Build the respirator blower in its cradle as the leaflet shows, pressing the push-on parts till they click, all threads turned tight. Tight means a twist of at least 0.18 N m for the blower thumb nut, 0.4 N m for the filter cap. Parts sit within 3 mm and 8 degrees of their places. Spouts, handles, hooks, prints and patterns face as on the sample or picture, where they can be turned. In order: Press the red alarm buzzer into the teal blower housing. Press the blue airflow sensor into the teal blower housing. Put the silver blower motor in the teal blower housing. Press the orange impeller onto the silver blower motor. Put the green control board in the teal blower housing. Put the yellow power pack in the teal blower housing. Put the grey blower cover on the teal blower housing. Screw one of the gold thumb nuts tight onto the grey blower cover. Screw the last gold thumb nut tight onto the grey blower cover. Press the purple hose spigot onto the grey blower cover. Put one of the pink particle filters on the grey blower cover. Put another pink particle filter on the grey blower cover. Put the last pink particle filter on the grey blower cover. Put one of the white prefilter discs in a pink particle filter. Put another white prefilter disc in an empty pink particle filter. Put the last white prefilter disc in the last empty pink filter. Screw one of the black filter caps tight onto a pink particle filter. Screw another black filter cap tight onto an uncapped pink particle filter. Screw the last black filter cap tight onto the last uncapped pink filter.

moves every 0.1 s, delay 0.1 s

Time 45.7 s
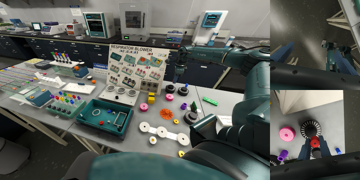C541 R571598378501600501530499595022e606532310 L367556261500600499590500543110e378507187 E474541

R487501446
R479501449499499500500
R472501453499496500500
R463501460499490500500
R456501467499485500500
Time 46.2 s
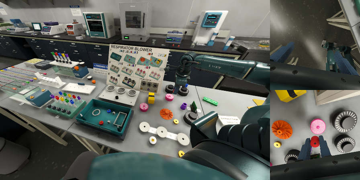C541 R560599351501600501526499597022e614538300 L367556261500600499590500543110e378507187 E474541

R451501474499484500500
R448501479499484501500
R447501481499484501500e470482532
R447500482499484500500e463480534
R447500484500485500500e458481533
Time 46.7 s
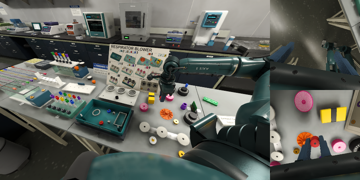C541 R536599340500600500499500600022e604532312 L367556261500600499590500543110e378507187 E474541

R446500483500485501500
R446500483500485501500
R447500483500484501500
R447500483500484500500
R447500483500485500500
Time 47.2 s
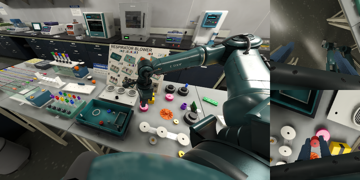C541 R505599330501600500468500595022e574523330 L367556261500600499590500543110e378507187 E474541

R447500483499485501500e443490511
R447500483499485501500e443490506
R447499484500485500500e444496503
R448500483500484500500e446502500
R448500483500484501500
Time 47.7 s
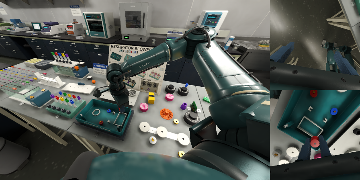C541 R476599321501600500442501582022e543521334 L367556261500600499590500543110e378507187 E474541

R449502483500485501500
R456511486500485501500
R468521490501485501500
R483523496501490501500
R495518499500496500500
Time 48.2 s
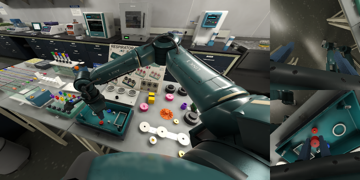C541 R455603314501600500423501564022e524526331 L367556261500600499590500543110e379507187 E474541

R500512500500499500500
R500507500
hold
hold
hold
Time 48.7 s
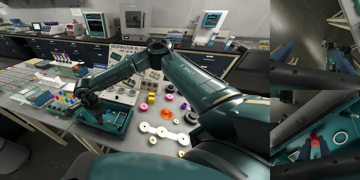C541 R453609314500600500421500561022e522529330 L367556261500600499590500543110e378507187 E474541

R503500499
R504500497
R503502497
R501505499
R500507500
R500507500
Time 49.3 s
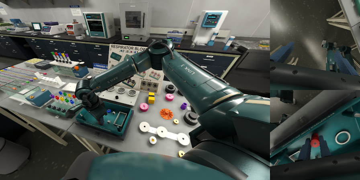C541 R454610313500600500421500561022e522529331 L367556261500600499590500543110e378507187 E474541

R500508500
R500507500
R500506500
hold
hold
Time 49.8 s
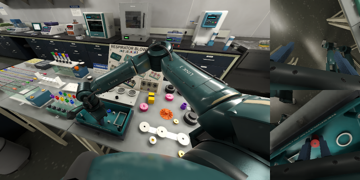C541 R454612313500600500421500561022e522531331 L367556261500600500590500543110e378507187 E474541

R500509500
R501513500
R501516500
R501518500
R501518500
hold
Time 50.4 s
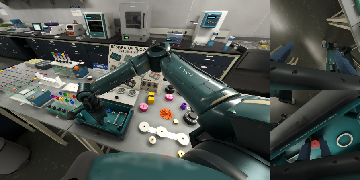C541 R454614313500600500421500561023e521531331 L367556261500600500590500543110e378507188 E474541

hold
hold
R501507500
R501501501499500500510
R500500501499500500508
R500499500
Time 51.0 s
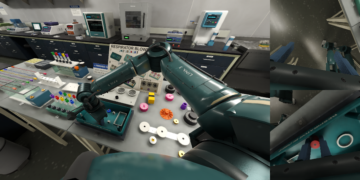C541 R454614313500600500421500561027e522531331 L367556261500600499590500543110e378507187 E474541

hold
R500498500
R500488500
R503475501500499500500
R513466507
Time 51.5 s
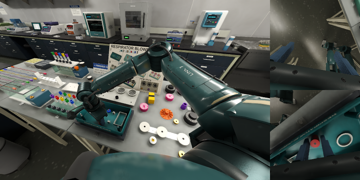C541 R454610313500600500421500561030e523528331 L367555261500600499590500543110e378507187 E474541

R526465514500498500500
R538476521
R546490525500498499500e547489506
R549498527500498499500
R549500527
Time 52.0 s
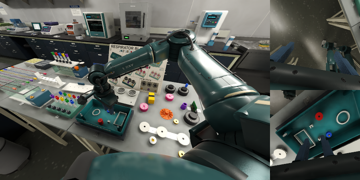C541 R472598322500600500419500558030e546522334 L367556261500600500590500543110e378507187 E474541

R550500527500499500500
R550500527500498500500
R550500527500498499500
R549500528
R549500527500499499500e545504485
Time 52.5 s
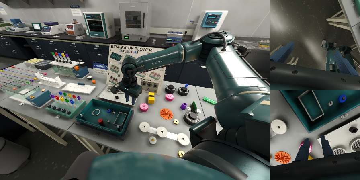C541 R499598337500600500417500556030e574524330 L367556261500600499590500543110e378507187 E474541

R550500527500498499500e542504483
R549500527e539507482
R550500527501499500500e535509481
R550500527501499500500e532508480
R550500527500498500500
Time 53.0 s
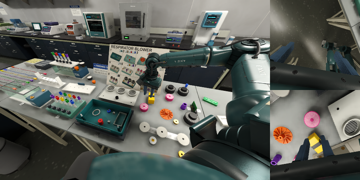C541 R526598351500600500416500554030e595528320 L367556261500600499590500543110e378507187 E474541

R549500527500498499500
R549500527
R550500527500499500500
R550500527500498500500
R550500527501498499500
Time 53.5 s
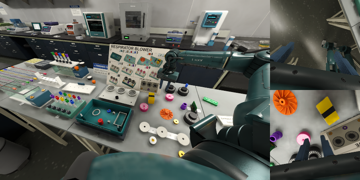C541 R553598366500600499414500551030e605533312 L367556261500600499590500543110e378507187 E474541

R549500527501498499500
R549500527e502498497
R549500526500499500500
R549499527500498500500
R549500527500498499500
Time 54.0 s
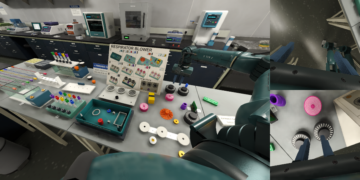C541 R580597380500600499413500549030e605533311 L367556261500600499590500543110e378507187 E474541

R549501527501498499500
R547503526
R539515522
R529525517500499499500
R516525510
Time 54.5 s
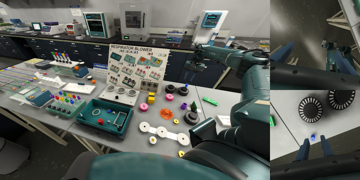C541 R604602393500600500412500547030e596537320 L367556261500600500590500543110e378507187 E474541

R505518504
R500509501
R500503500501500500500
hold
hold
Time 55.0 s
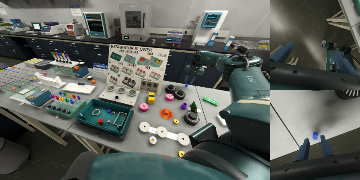C541 R607608394500600500411500546030e594539322 L367556261500600499590500543110e378507187 E474541

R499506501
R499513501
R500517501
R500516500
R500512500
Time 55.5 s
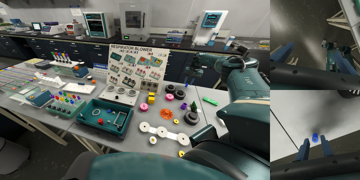C541 R606613395500600500411500546030e592542323 L367556261500600499590500543110e378507187 E474541

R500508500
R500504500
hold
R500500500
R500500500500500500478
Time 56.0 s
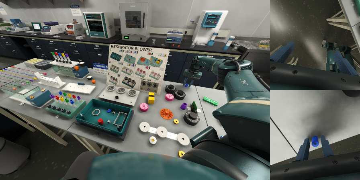C541 R606616395500600500411500546030e591543323 L367556261500600499590500543110e378507187 E474541

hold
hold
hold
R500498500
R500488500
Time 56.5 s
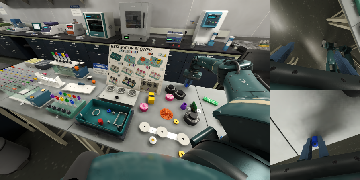C541 R606616395500600500411500546016e591543323 L367556261500600499590500543110e378507187 E474541

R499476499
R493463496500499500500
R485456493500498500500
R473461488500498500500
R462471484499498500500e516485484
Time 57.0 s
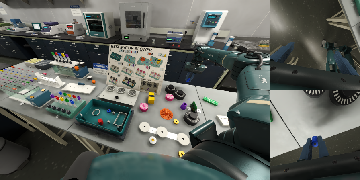C541 R602600393501600501410500545016e597536319 L367556261500600499590500543110e378507187 E474541

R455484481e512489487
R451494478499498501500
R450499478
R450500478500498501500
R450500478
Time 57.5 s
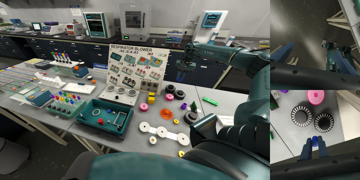C541 R577594382501600500409500542016e604532312 L367556261500600499590500543110e378507187 E474541

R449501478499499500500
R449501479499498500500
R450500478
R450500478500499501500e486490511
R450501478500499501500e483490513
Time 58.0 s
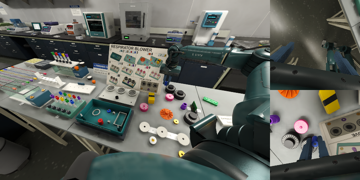C541 R547594369501600500408500539016e599529316 L367556261500600499590500543110e378507187 E474541

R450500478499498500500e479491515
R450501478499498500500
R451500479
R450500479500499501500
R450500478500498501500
